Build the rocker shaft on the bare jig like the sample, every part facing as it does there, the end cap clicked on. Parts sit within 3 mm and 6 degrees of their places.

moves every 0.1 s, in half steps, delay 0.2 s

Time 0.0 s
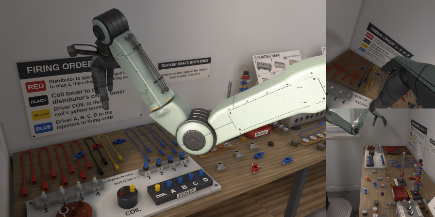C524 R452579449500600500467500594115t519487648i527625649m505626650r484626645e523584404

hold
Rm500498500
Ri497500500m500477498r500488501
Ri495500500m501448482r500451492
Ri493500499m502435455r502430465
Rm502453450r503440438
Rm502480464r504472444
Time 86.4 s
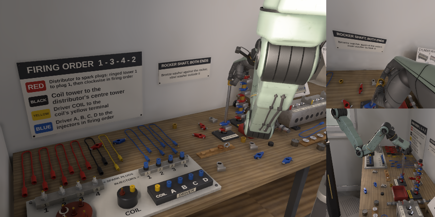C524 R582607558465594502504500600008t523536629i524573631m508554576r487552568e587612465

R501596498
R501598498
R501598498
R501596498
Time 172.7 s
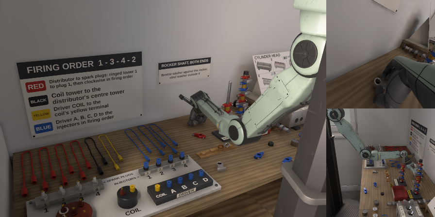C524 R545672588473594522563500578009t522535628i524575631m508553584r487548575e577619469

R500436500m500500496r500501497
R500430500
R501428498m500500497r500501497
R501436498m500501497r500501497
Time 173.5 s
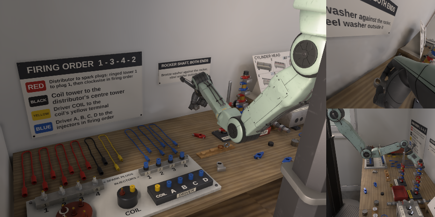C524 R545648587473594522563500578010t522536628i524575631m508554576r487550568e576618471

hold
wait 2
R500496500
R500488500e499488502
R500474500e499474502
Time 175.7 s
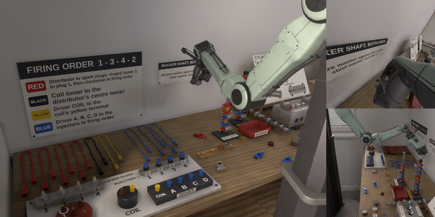C524 R545612587473594522563500578010t522536628i524575631m508554576r487552567e576583472

R500474500e501464498
Re501480498
hold
R500498500
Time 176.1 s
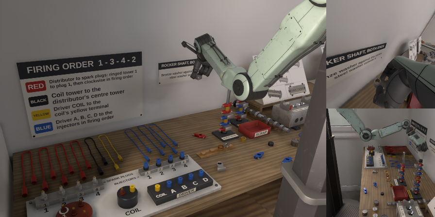C524 R545606587473594522563500578010t522536628i524575631m508554576r487552567e576575471

hold
hold
R522492483
R543484467500502500500
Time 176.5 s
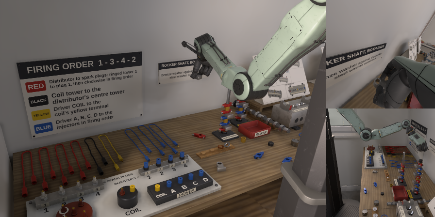C524 R545606588473594522563500578010t522536628i524575631m508554576r487552567e576576471

R560480453
R570476446500504500500
R576478441
R574480440498504499500
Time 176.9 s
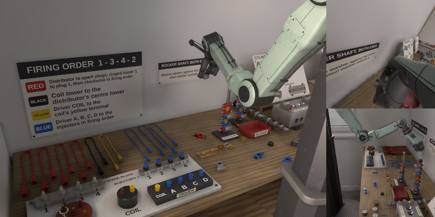C524 R557602578474594523565499576010t522536628i524575631m508554576r487552567e582582463

R574482438498504499500
R572482438
R569484441498502499500
R561488449498504499500
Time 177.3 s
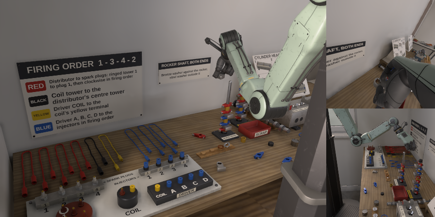C524 R574598565474594524566499575010t522536628i524575631m508554576r487552567e589588452

R544492463
R528496475
R512498487
hold
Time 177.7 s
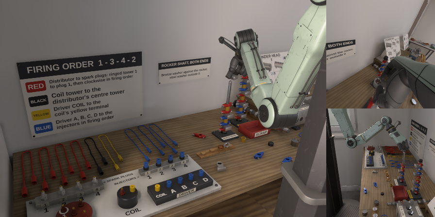C524 R584596556474594524568500574010t522536628i524575631m508554576r487552567e593590446

hold
hold
hold
R500514500
R501526498
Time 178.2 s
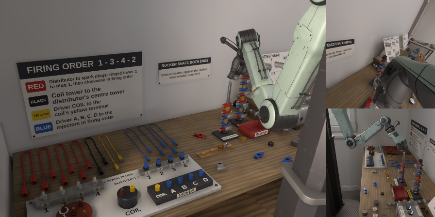C524 R584596556475594523568500574010t522536628i524575631m508554576r487552567e593590446

R501530498
R501530498502502501500
R501534498502508501500
R501542498500514500500
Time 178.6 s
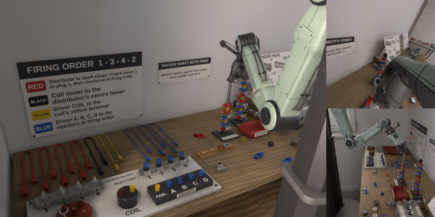C524 R584601555475594524568500574010t522536628i524575631m508554576r487552567e594591442

R499562496498524499500
R499580496500532500500
R499582496502534501500
R497574495500532500500t499505498i501494497
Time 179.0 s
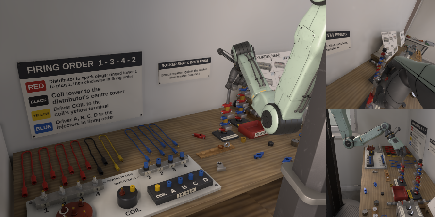C524 R584613555478594527577500563010t523536629i524574631m508554576r487552567e593592439

R499556496500524500500t500502499i500498499
R501536498500514500500t500499500i500501500
R501518498
R502504499t500499500i500501500
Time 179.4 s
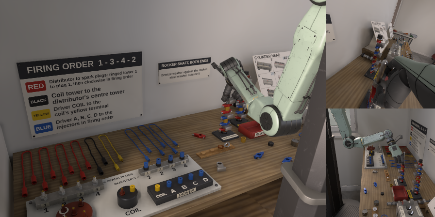C524 R584627555484594531589500546010t523535629i524575631m508554576r487552567e591592438

Rt500499500
Rt500496500i500503500
Rt500492501i499508499m500499504r500498503
Rt500492500i499508500m500498508r500497507
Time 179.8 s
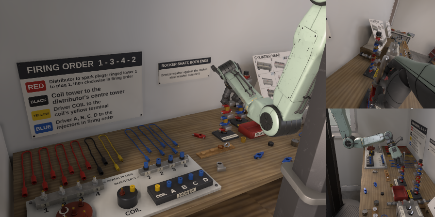C524 R584628555484594531589500545013t523534629i523577631m508554576r487552567e591592438

R500500500t500497500i499505500m500498509r500497508
Rt500501499m500500507r500498508
Rm500501505
Rm500501504r500500504
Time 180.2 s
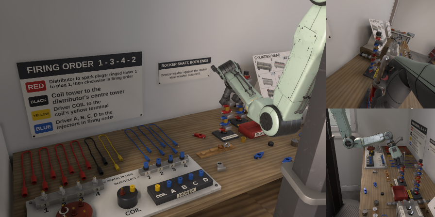C524 R584628555484594531589500545023t523526629i522584631m508552585r487549575e591592438

hold
R498500499
hold
hold
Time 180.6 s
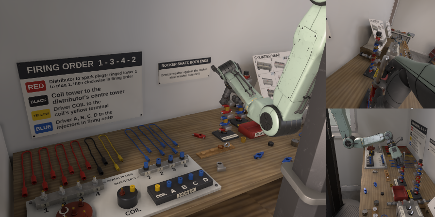C524 R584628555484594531589500545022t523528628i522584631m508553589r487548579e591592438

hold
R504478495
R508460488
R515464469
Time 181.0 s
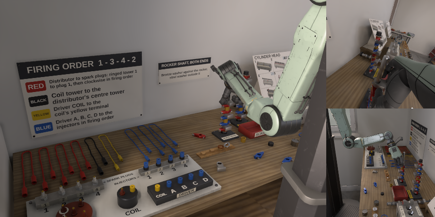C524 R584627554484594531589500545022t523528628i522584631m508553589r487548580e591592438

R523480450500504500500
R529504438500514500500
R531528430500524500500
R528544433498530499500
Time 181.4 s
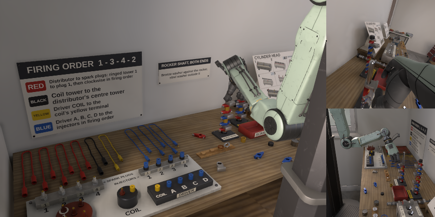C524 R589622545486594532591500541022t523528628i522584631m508553589r487548580e594594430

R524552440498534499500
R521556444498538499500
R520558445498538499500
R520556445500536500500
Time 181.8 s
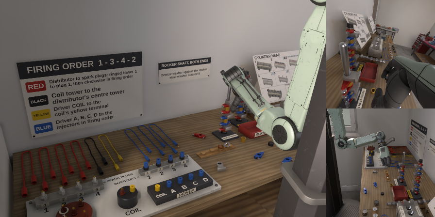C524 R595633531494594535599500516022t523528628i522584631m508553589r487548580e596594422

R523556444500536500500
R523556442498538499500
R521556444498538499500
R520554445498536501500
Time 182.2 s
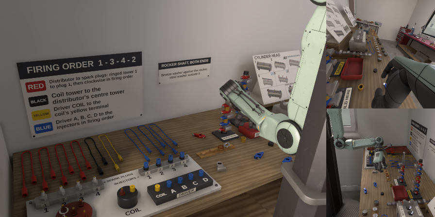C524 R600646518505594535599500488022t523528628i522584631m508553589r487548580e597595418

R522554446498536501500
R521552448498534499500
R518548453498532499500
R513536464498524501500
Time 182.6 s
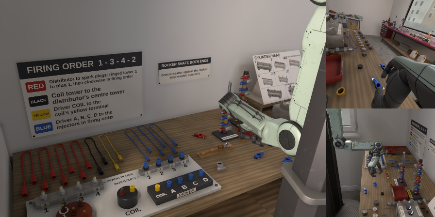C524 R605658506514594532592500461022t523528628i522584631m508553589r487548580e598595416

R509522478499516502500
R505510489500508500500
hold
hold
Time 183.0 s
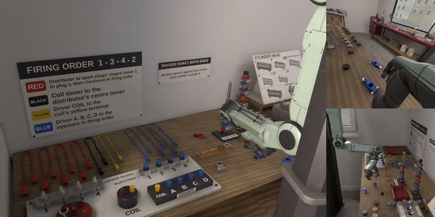C524 R608663500518594530586500449022t523528628i522584631m508553589r487548580e598595416

hold
hold
R507516512
R514530525500502500500
R516536530
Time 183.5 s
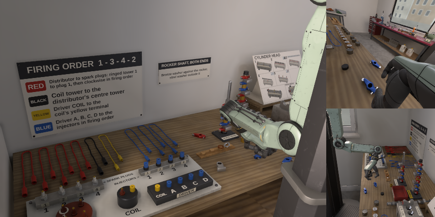C524 R608665501518594530586500449022t523528628i522584631m508553589r487548580e598595417

R513536527t499501501i500498500
R510534517500502500500t500505500i501495500
R505526510i501495500
R503514505i501495500
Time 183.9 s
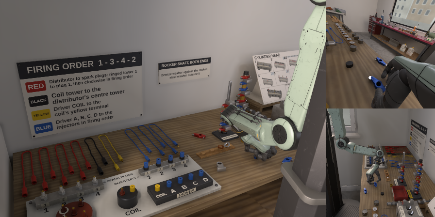C524 R611673507518594529585500448019t522529629i523582631m508553589r487548580e596594424

R502504501t500502500i501495500
Ri500495500
Rt499502500i500495500
Rt499503500i500495500
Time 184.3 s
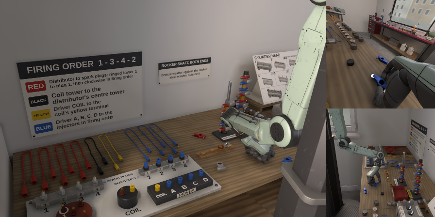C524 R612675507518594529585500448012t523533629i524576631m508553589r487548580e595594425

Rt500502500i500499500
Rt501502499i501498498m500500499r500500499
Rt501504498i501495497m500500496r500500497
R500496500t501506497i501493496r500500496
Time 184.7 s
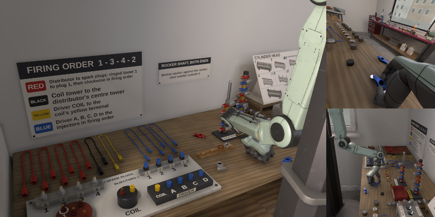C524 R612675507518594529585500448010t522535629i524574631m508553589r487548580e595594425

R499472502500496500500m500500496
R498448506500490500500t500506498i501492497m500500496r500500497
R494438513500480500500m500500496r500500497
R492438519500470500500m500500496r500500497
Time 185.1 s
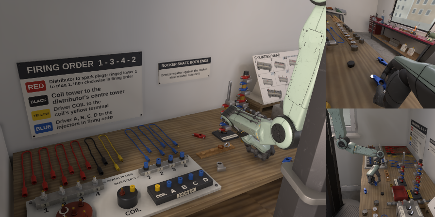C524 R611669508517594530587500451008t523536628i524574630m508553584r487549575e596594423

R491446522500464500500m500500496r500501497
R491454522500462500500r500501497
R491456524501462498500m500500497r500501497
R491456522502462499500
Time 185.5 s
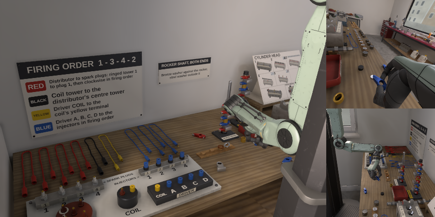C524 R609656513508594533597500475008t522536628i524573631m508553579r487549571e598595416

R491454524502462501500m500501497r500501497
R491456522500462500500
R491456524500462500500
R491456524502464501500r499501499
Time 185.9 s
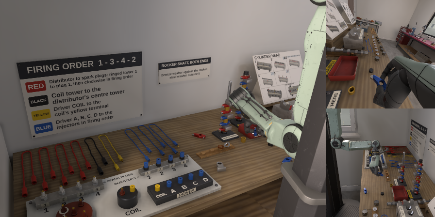C524 R607647518499594534600500504008t522536628i524573631m508554576r487550568e600594410

R491454524502464501500
R491454524502462501500
R491456522502462501500
R491456522501462498500
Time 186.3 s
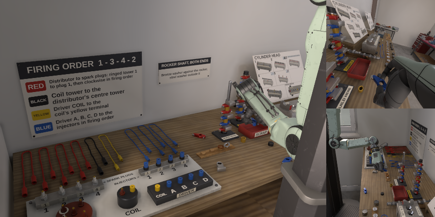C524 R604637523489594532595500532008t522536628i524573631m508554575r486551567e600594407

R491456524501464498500
R490456526502464501500
R490456526500462500500
R490454526500462500500
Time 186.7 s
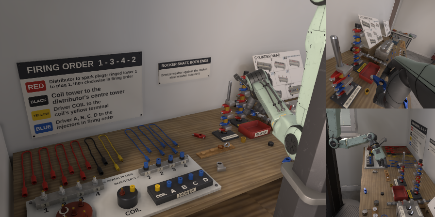C524 R602627528481594528582500558008t522536628i524573631m508554575r486551567e599594408

R491456524502462501500
R489460524500462500500
R488462526500464500500
R488464528500462500500
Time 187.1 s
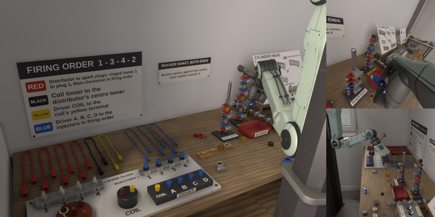C524 R599617534474594521561500579008t522536628i524573631m508554575r486551567e598595414

R488466526499462502500
R486466525499464502500
R484468527500464500500
R484470527500462500500
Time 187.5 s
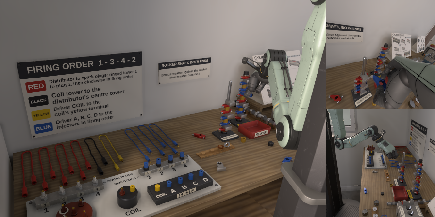C524 R596610539468594512537500593008t522536628i524573631m508554575r486551567e599594425

R484474527500462500500
R484476527500462500500
R484476527499462502500
R483478528499464502500
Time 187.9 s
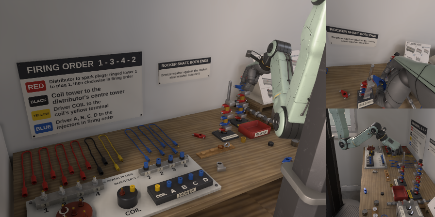C524 R592604545467594503508500600008t522536628i524573631m508554575r486551567e601592438

R481480528502464501500
R479482527502462501500
R478486527500462500500
R478488527500464500500
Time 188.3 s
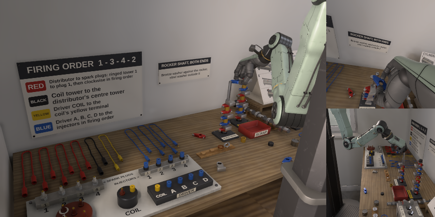C524 R588599550467594493479500598008t522536628i524573631m508554575r486551567e604588451

R478490527499466502500
R479492523499468502500
R485496516500476500500
R490496512500486500500
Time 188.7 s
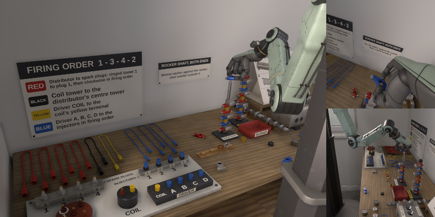C524 R583597556470594484453500588008t522536628i524573631m508554575r486551567e606583464

R494498505500494500500
hold
hold
hold
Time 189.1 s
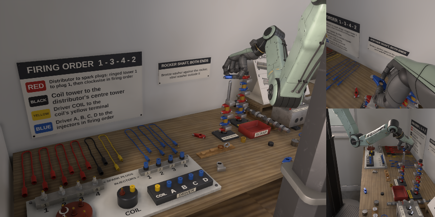C524 R581597557471594482447500585008t522536628i524573631m508554575r486551567e606581467

hold
R500512500
R501526498502500499500
R501530498
R500526500500498500500
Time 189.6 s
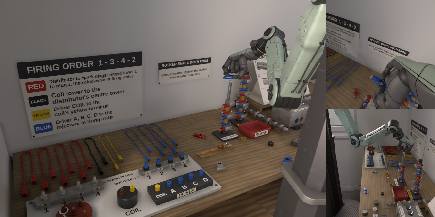C524 R582599557471594482448500585008t522536628i524573631m508554575r486551567e606582466

R500530500500494500500
R501538498500490500500
R501550498500480500500
R501562498500472500500
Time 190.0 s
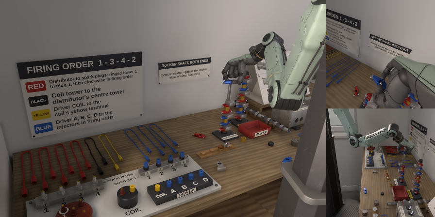C524 R582606557472594482445500583008t522536628i524574631m508554575r486551567e606582465

R500568500500470500500
R500564500500472500500t501504499i501493497
R501548498501480498500t500501499i500498499
R501530498502488499500t500499500i500501500
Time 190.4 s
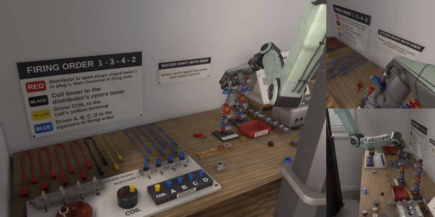C524 R582619557476594476429500570008t522537628i524574631m508554575r486551567e607579470

R501514498
Rt500499500
Rt500498500i500501500
Rt500496500i500503500
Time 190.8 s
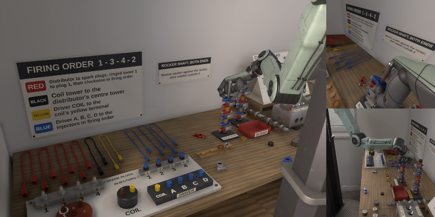C524 R582625557478594475424500565010t522535628i523576631m508554575r486551567e607579471

Rt500493500i499508499m500499504r500499504
Rt500493500i499509499m500499507r500499506
Rt500496500i499506499m500501508r500499507
Rm500500507r501499507
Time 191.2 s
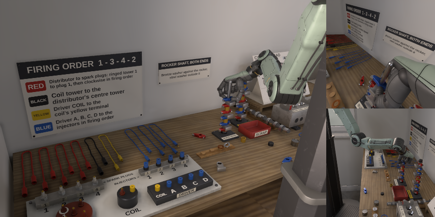C524 R582625557478594475424500565018t522530628i523581631m508553578r486551569e607579470

R500498500t500501501i500499500m500499508r501498507
R503480505t500502500i500497499m500499505r501499504
R509462511498500499500t500501500i500499500m500500503r500499503
R520464523r500500501
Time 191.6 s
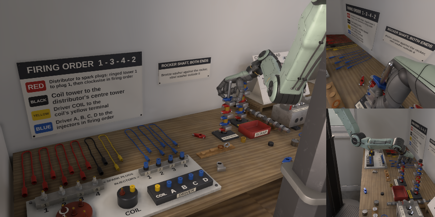C524 R582624557478594475424500565022t522528629i522584630m508552588r487549578e607578471

R528478531500502500500
R531490528500510500500
R532498520500518500500
R529506507500528500500
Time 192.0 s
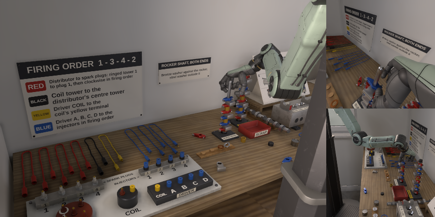C524 R586618562478594475425500566021t522528629i523584630m508553589r487548580e610574476

R527510500500534500500
R525512493500536500500
R523514492500536500500
R522516490500536500500
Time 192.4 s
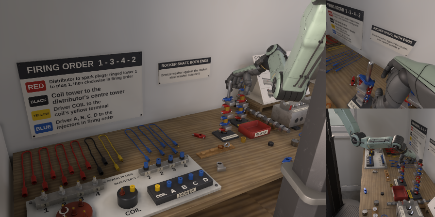C524 R593619564473594480441500581021t522528628i523584630m508553589r487548580e611579469

R520516489502536501500
R518514489500536500500
R518514487500536500500
R517516486500536500500
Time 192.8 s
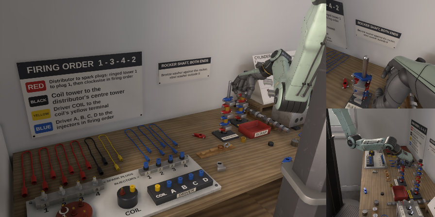C524 R597623562468594489466500594021t522528628i523584630m508553589r487548580e609585458

R517518486500536500500
R515518486500536500500
R513520485500536500500
R511522484501536498500
